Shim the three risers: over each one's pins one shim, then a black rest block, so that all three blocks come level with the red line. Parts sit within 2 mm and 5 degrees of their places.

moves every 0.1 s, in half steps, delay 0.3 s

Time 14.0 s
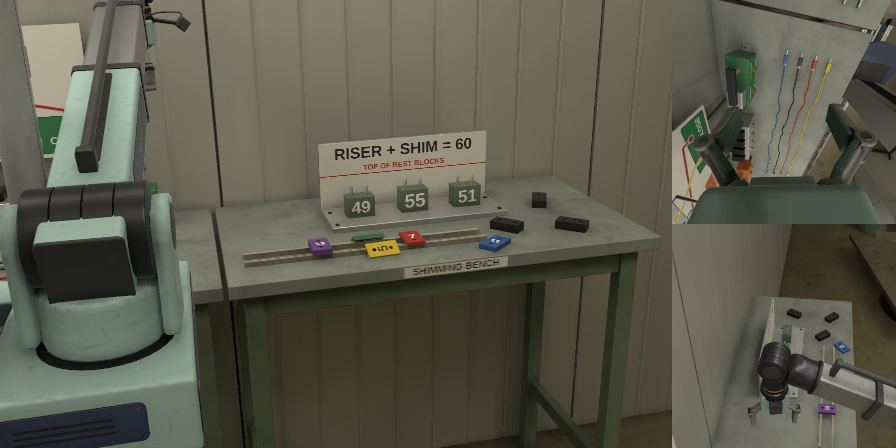C519 R399558637501600502540502408096e402510612

hold
B504500500
B516500500
B531500500
B544500500
B553499500
B557499501
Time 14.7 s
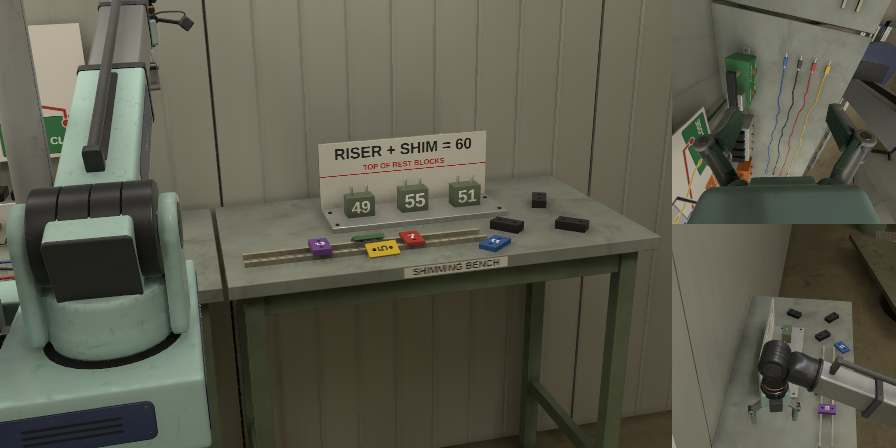C519 R402558637501600502540502408096e404510613

B556500501
B550500500
B539500500
B525500500
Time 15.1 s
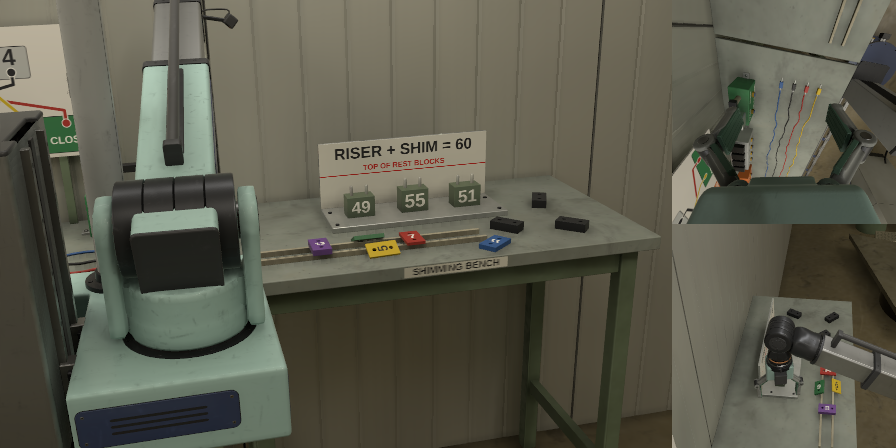C519 R426558642501600502540502409096e425510617

hold
hold
hold
hold
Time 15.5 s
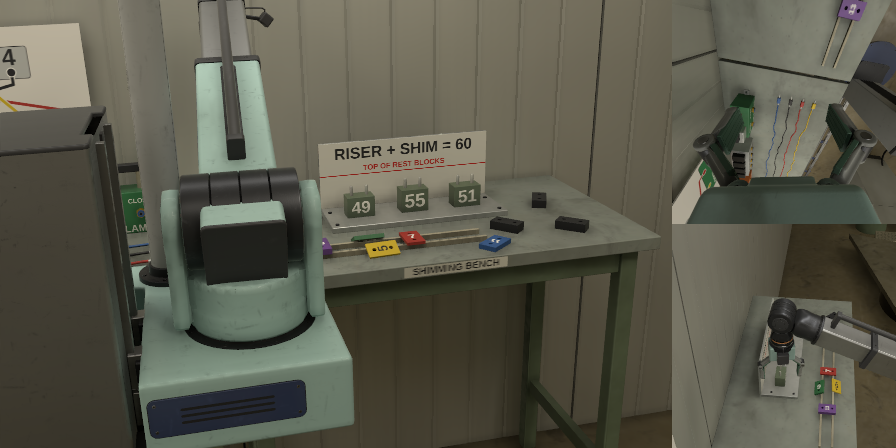C519 R441558645501600502540502409096e443510621

hold
hold
R520508496502510501500
R540518490506522501500
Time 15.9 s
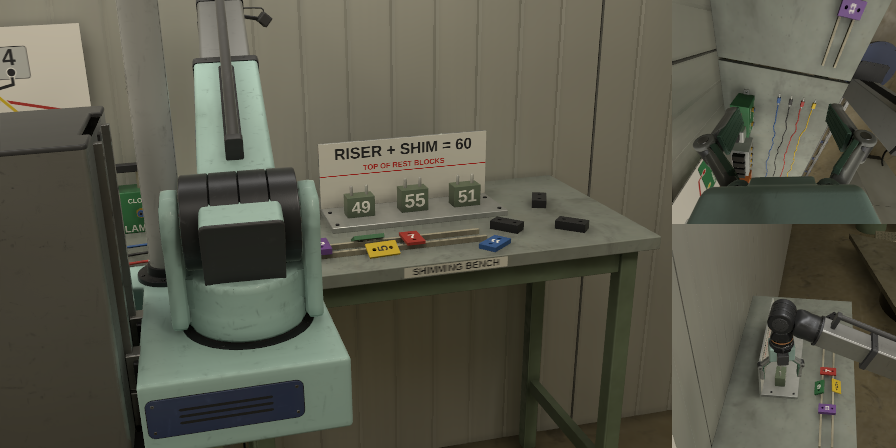C519 R440558645501600502540502409096e443510621

R562528484508534501500
R575534479510542502500
R582538478512546503500
R585538477512548503500
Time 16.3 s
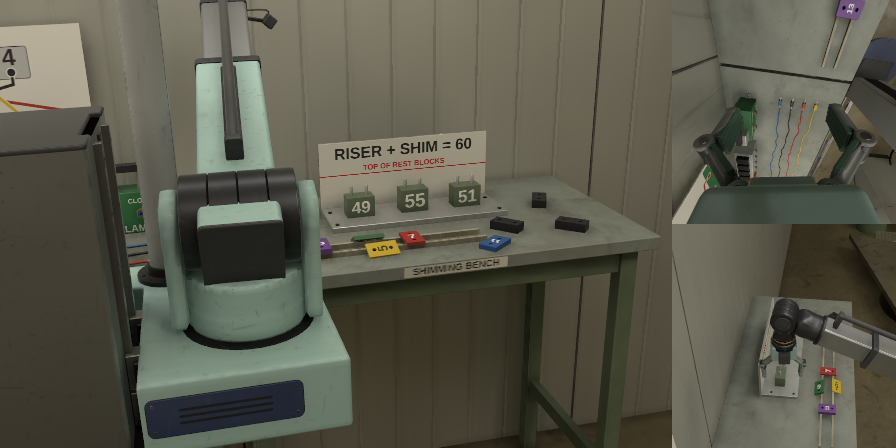C519 R443560644501600504534503406096e445511619

R587538478512550503500
R587538478512550503500
R587538478512550503500
R585538477512548503500
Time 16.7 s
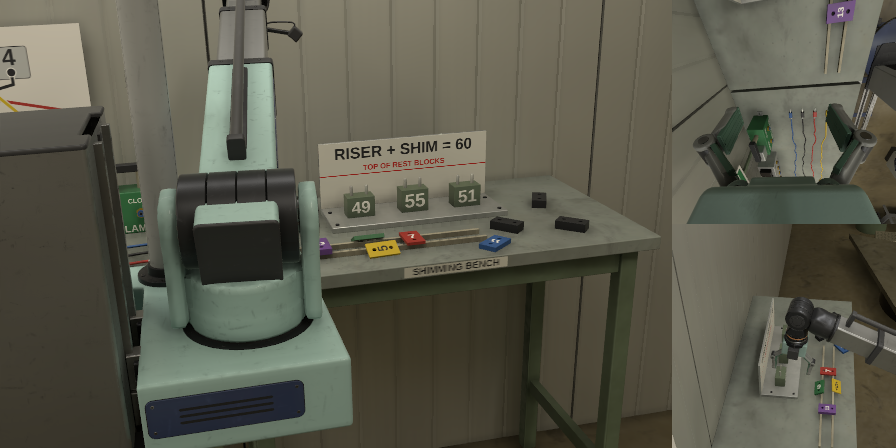C519 R456566641501600510509510401096e456517612

R587538478512548503500
R587538478511548505500
R588538476511550505500
R587538478511550505460
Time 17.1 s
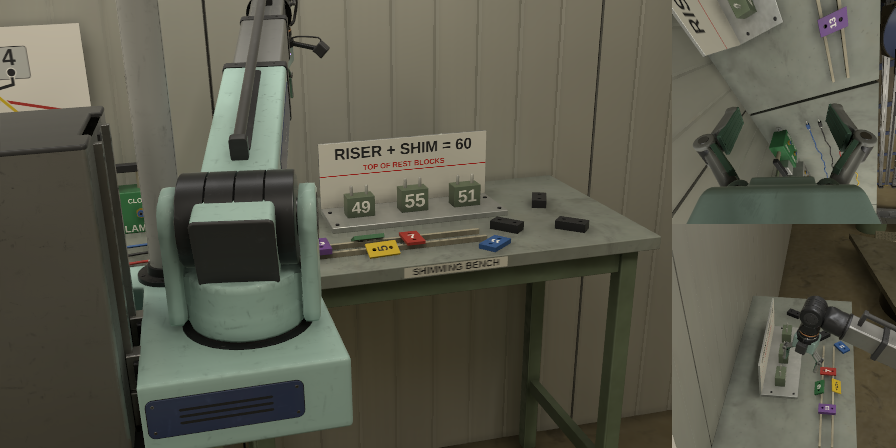C519 R470572637502599516482516403096e467523605

R585538477511550505500
R587538478511548505500
R588538476511548505500
R586538475511548505500
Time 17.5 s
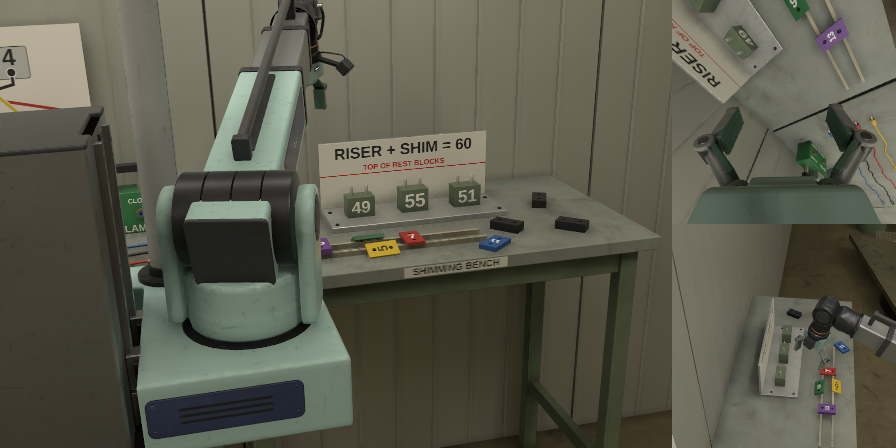C519 R484578634505598521455521413096e478529599

R586538475511550505500
R585538477512550508500
R587538478512548508500
R587538478512548508500
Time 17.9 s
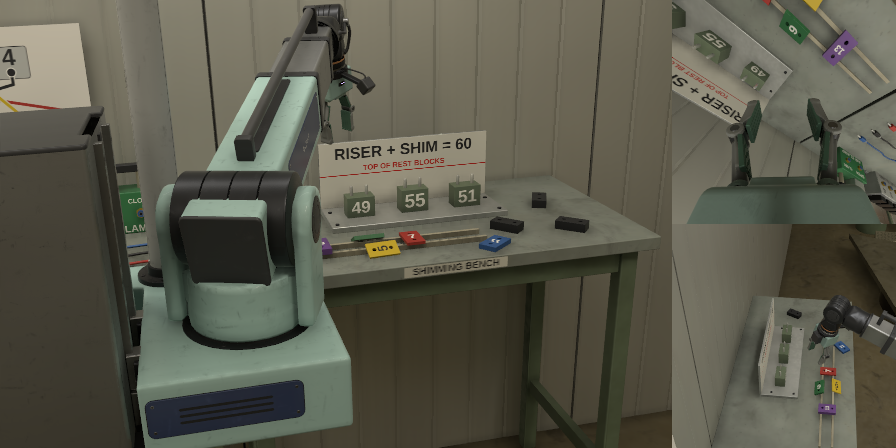C519 R498584630508596525433524430056e489535592

R588538476510548507500
R588538476510550507500
R588540476510550507500
R588538476513548506500
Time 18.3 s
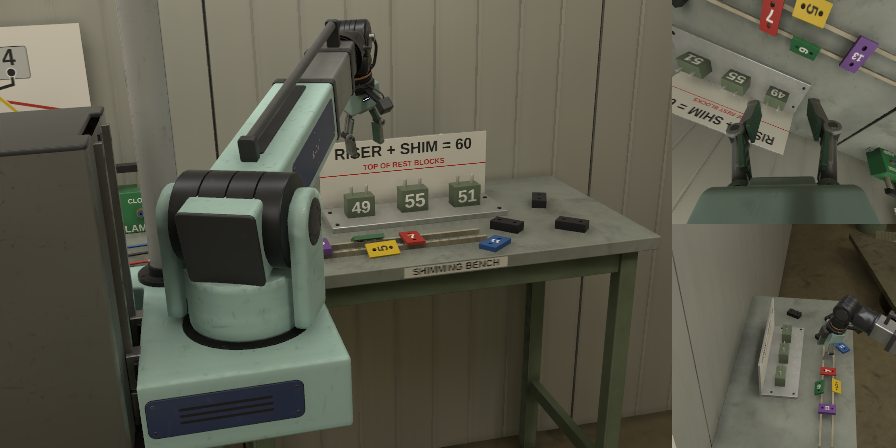C519 R512591626511595529416524452056e499541587

R588538476512548508500
R590538477512548508500
R590538477512548508500
R588540476512548508500
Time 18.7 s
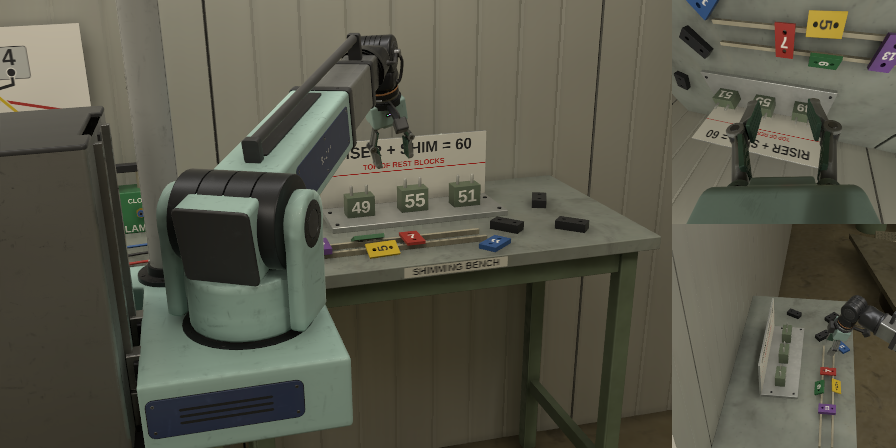C519 R526597622515594531405523478056e508547582

R589540474512548508500
R590538477514548508500
R590540475515548507500
R590542477515548507500
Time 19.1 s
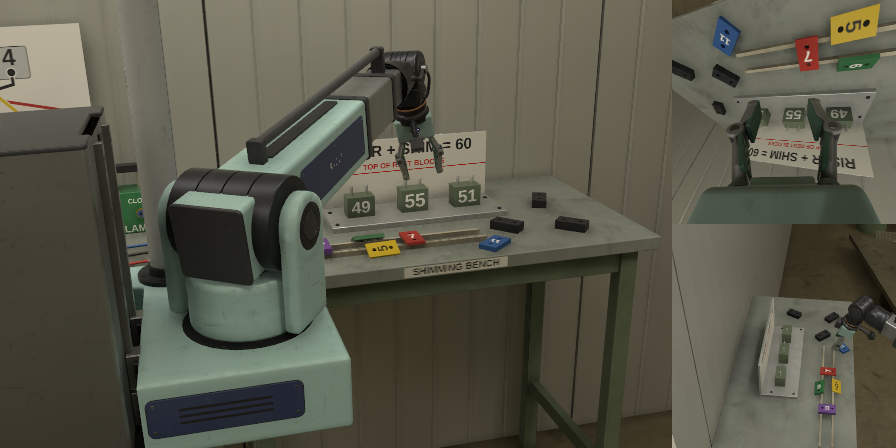C519 R540603618519593533402518506056e518553578

R589544479514548508500
R588550481514548508500
R588558485513548510500
R582564489513546510500
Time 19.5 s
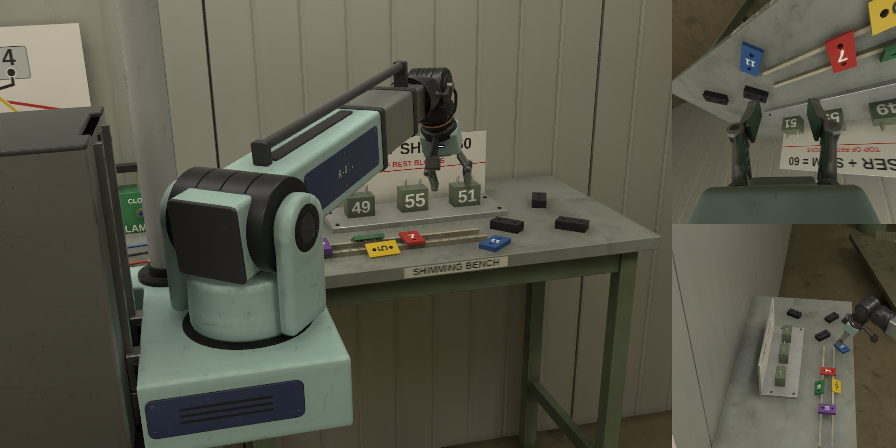C519 R555610615524591534406513533056e528559574

R566564495511540509500
R548558502507530508500
R527538503505520504500
R512522503
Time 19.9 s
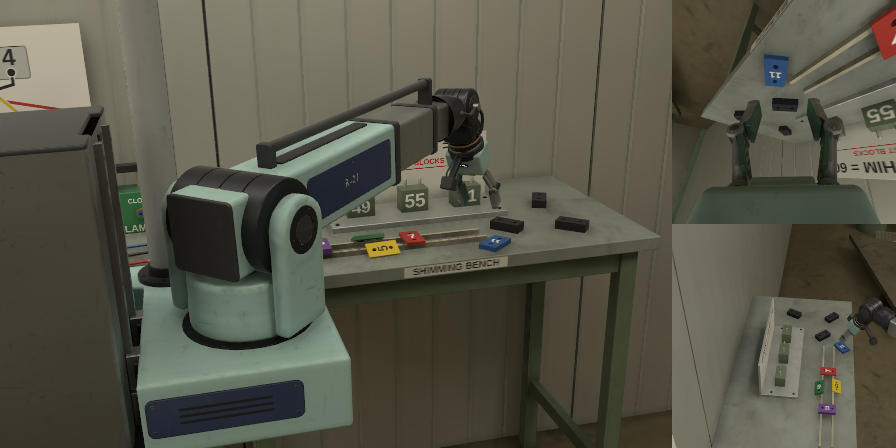C519 R569619612528590534418504557056e538567572

hold
hold
hold
R506514505
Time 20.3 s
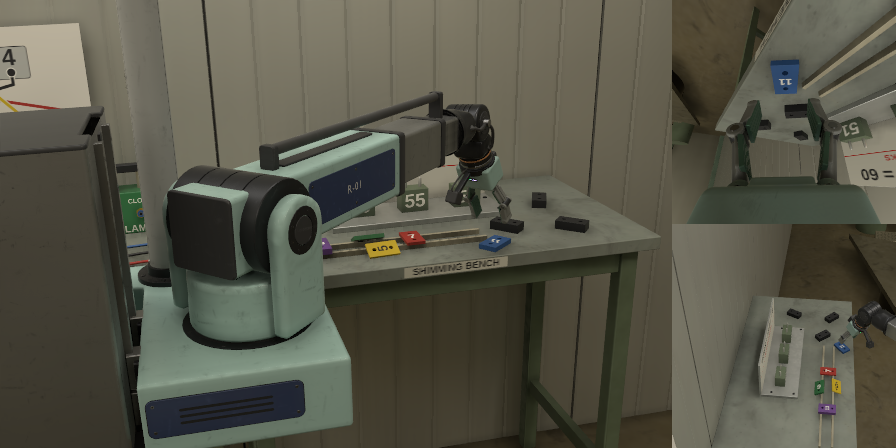C519 R573625613529590533425500566056e543574573

R512532512
R519550517
R521560521
R520558520
R515552516
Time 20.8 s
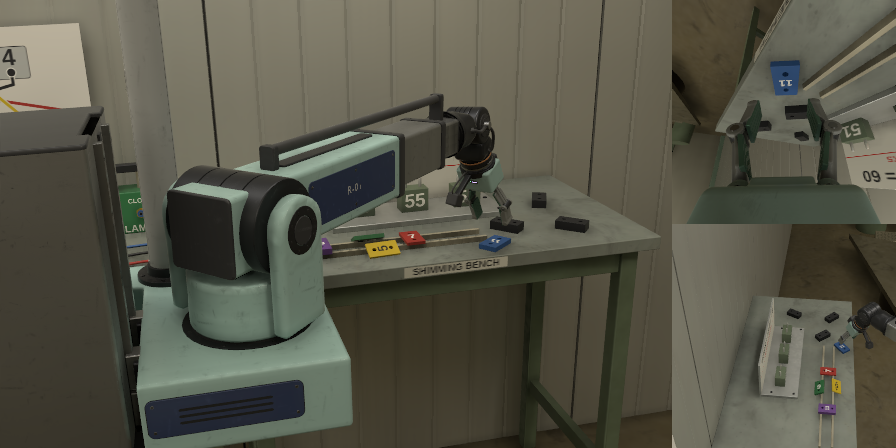C519 R574627613529590533425500566056e543576574

R510546511
R507538508
R505526504
R504514502
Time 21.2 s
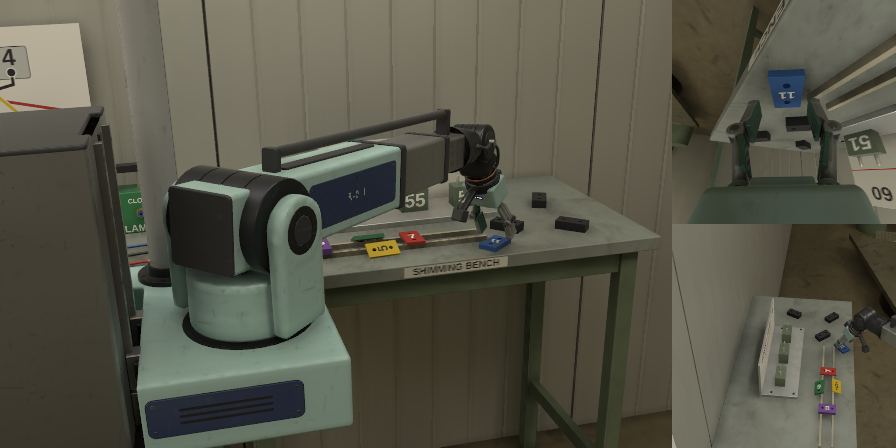C519 R577637616529590533425500566056e547583577

hold
hold
hold
hold
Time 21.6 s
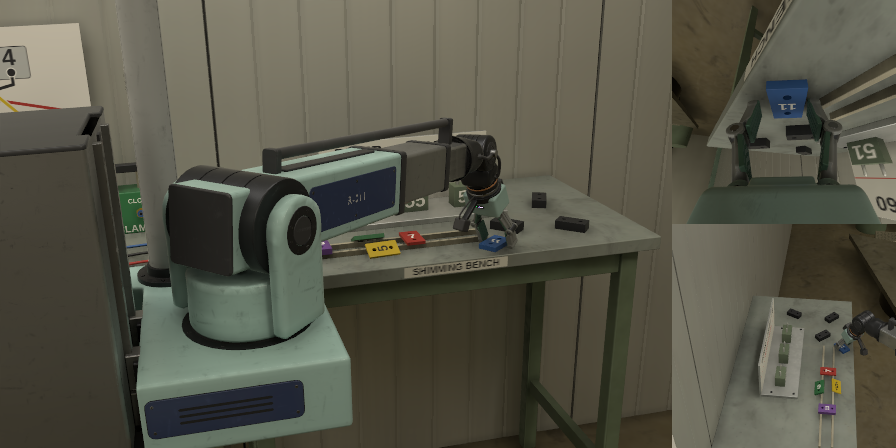C519 R578641617529590534425500566056e547587578

R502508501
R501510503
hold
hold
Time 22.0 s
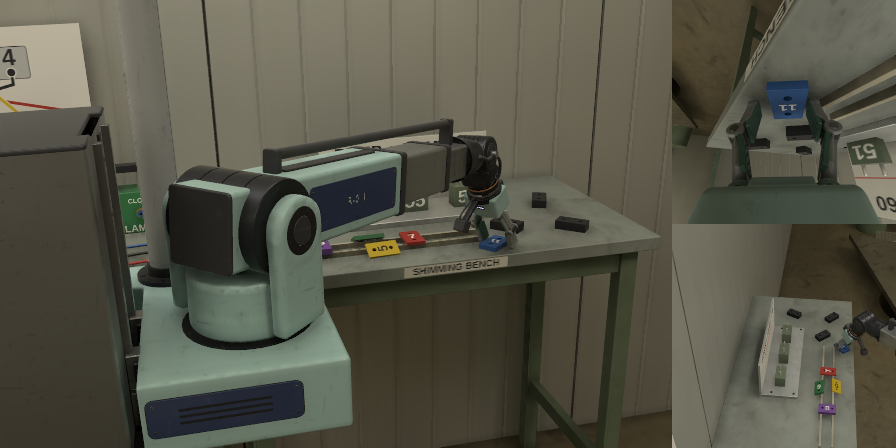C519 R578641617529589534425500566056e548587577

hold
R502506501
hold
hold
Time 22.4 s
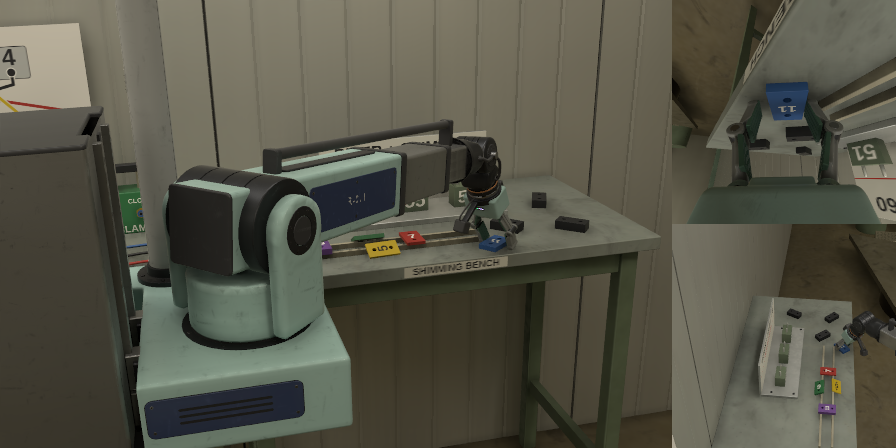C519 R578642617529589534425500566055e548588577

R502506501500500500460
R502506501500500500460
R502506501498500499460
R501506503499500502460
R499510506499500502490
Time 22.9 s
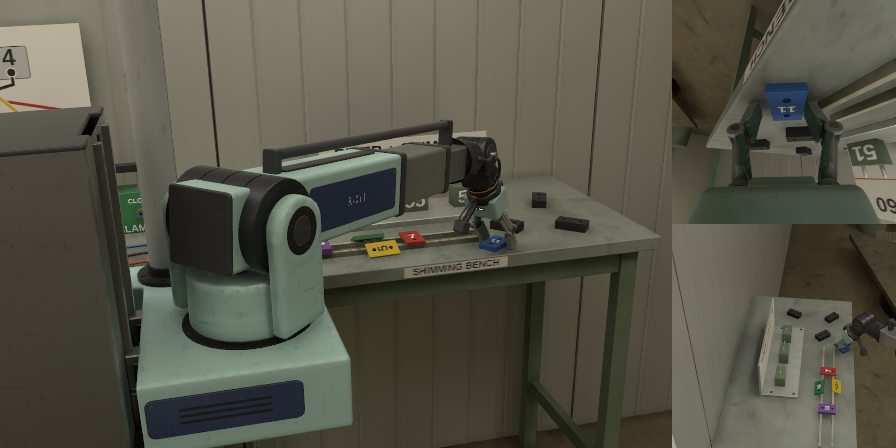C519 R578642617529589534425500566055e547588578

R500508504499500502490
R498498505499500502490
R498476505
R483454512500504500500
R464436521500508500500
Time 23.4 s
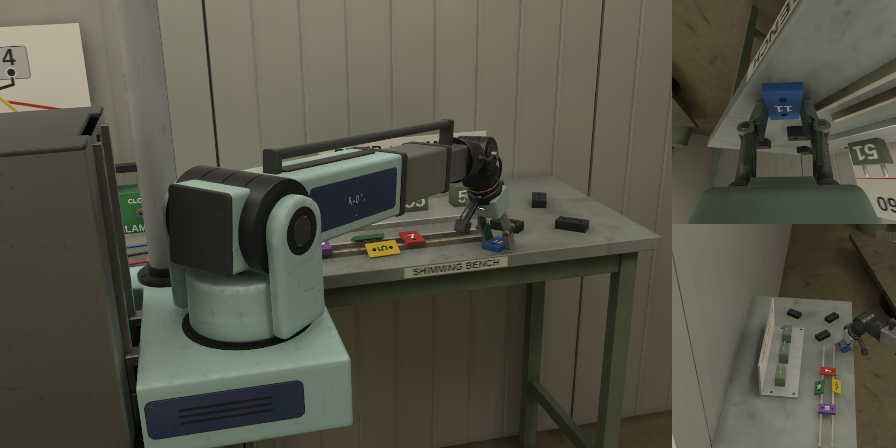C519 R578641617530589534425500566039e548588577

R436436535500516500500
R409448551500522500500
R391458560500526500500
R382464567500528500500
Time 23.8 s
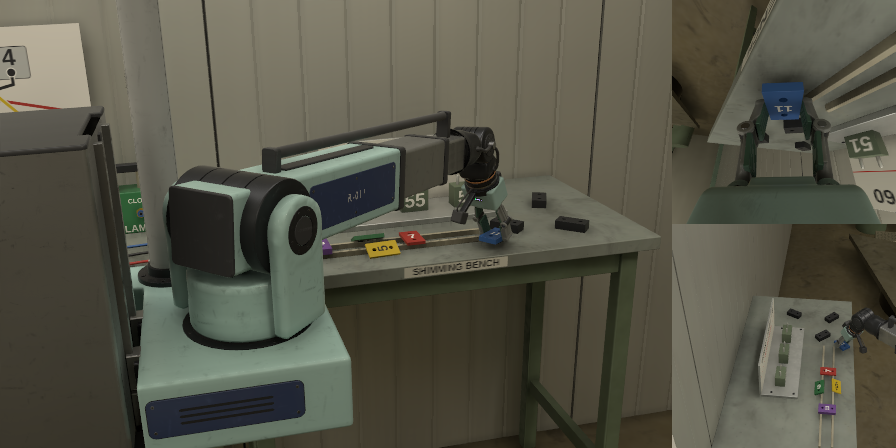C519 R576636619529590533426500567039e546583579

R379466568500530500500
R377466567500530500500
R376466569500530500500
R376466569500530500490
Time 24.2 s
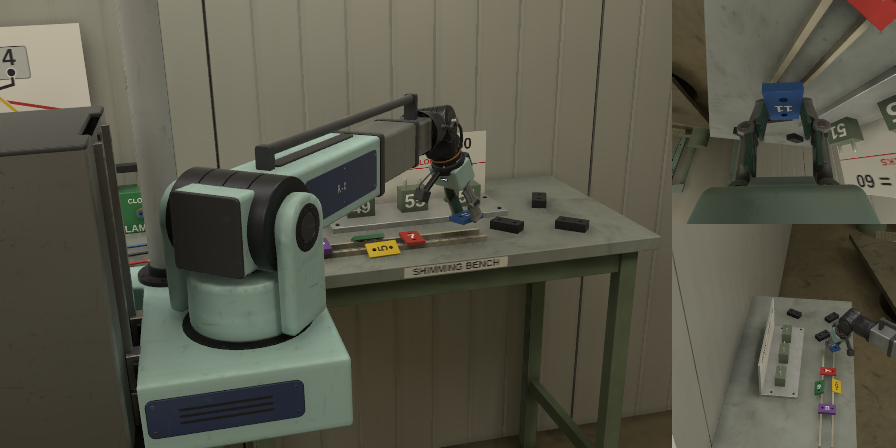C519 R561628627534590529435500576039e530576589

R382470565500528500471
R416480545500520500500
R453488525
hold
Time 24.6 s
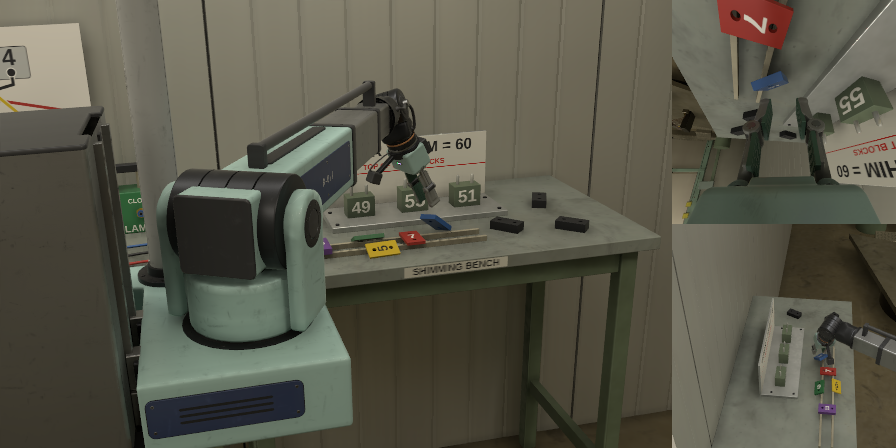C519 R541623639538590522449500586028e512572602

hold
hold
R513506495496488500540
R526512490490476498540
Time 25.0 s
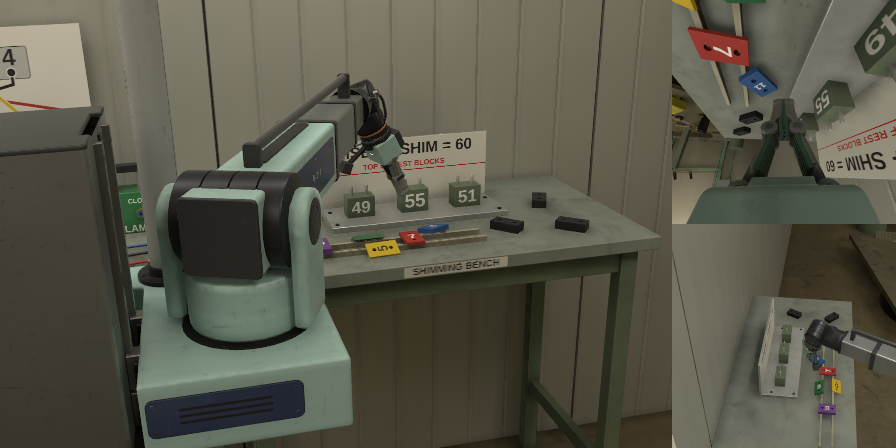C519 R530620644540590519457500590000e502569609

R538520484486466496540
R542522484484460497540
R545524483484458497518
R548524482484458497500
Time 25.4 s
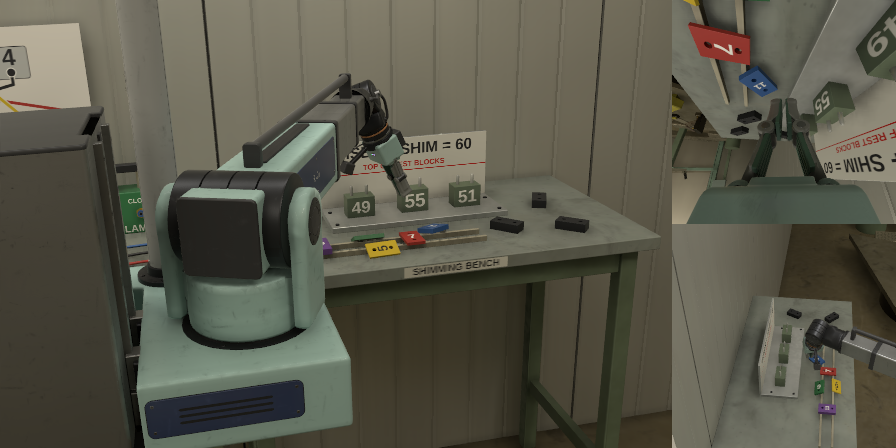C519 R532621644539590519452502588014e504570609

R543522482486460496500
R538520484488464497500
R526512490492476499500
hold
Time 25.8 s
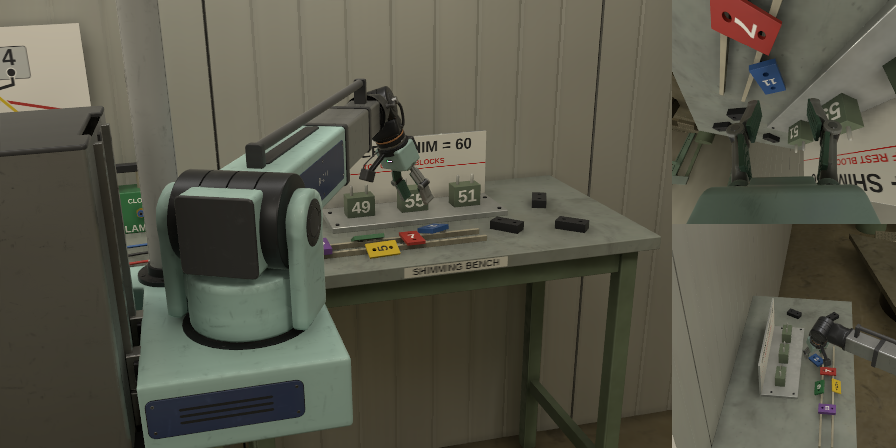C519 R539624641537591520434511574056e511572606

R505502498498494499500
hold
hold
R500500500
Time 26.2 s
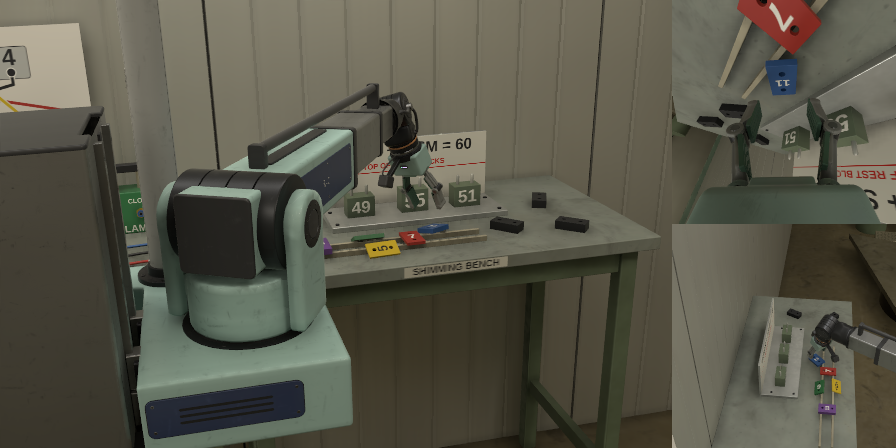C519 R544627639535592520423515563056e516574604

R505510502
R512526508
R517542512
R518552513
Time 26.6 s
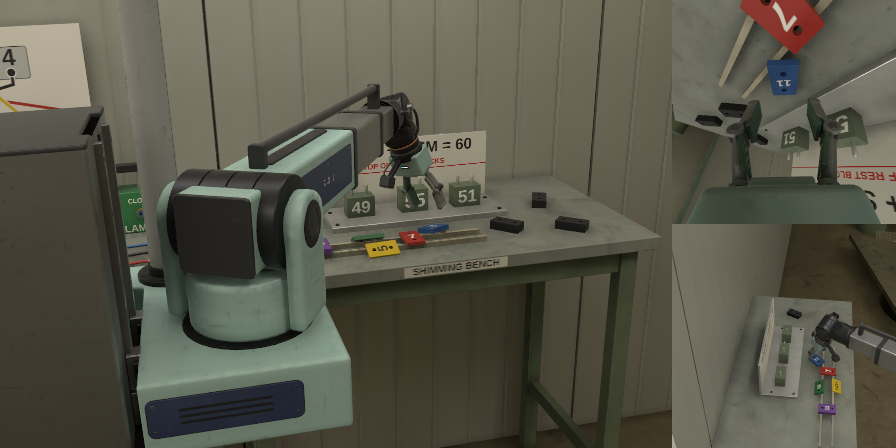C519 R544627639535592521423515562056e516574604

R516552509
R514548504
R508536501
R504524500
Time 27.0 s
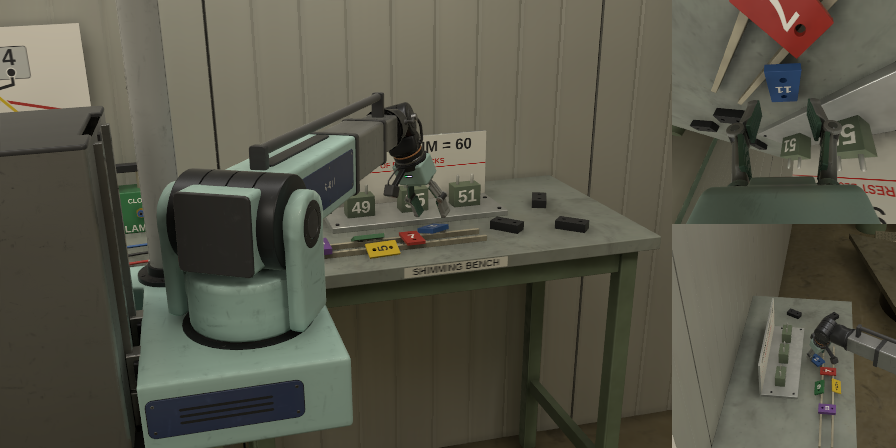C519 R547633641535592521423515562056e518579605

hold
hold
hold
hold
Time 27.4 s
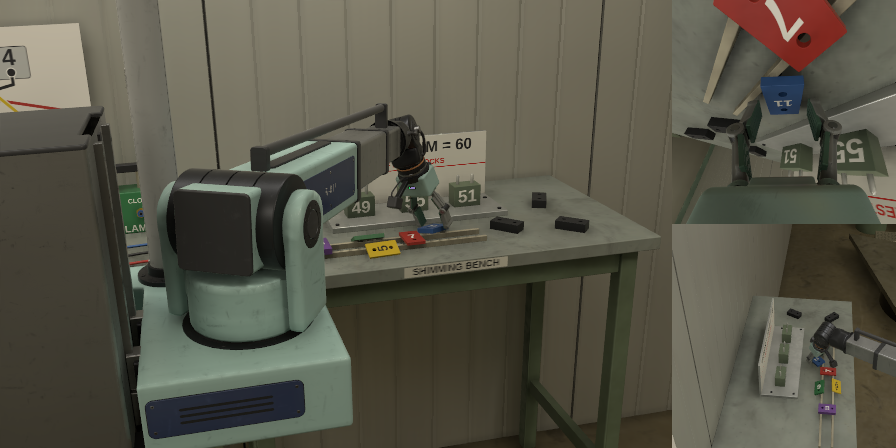C519 R548639641535592521423515562056e520584606

R500500500500500500460
R500500500500500500460
R500500500500500500460
R500500500500500500460
R500500500500500500461
hold
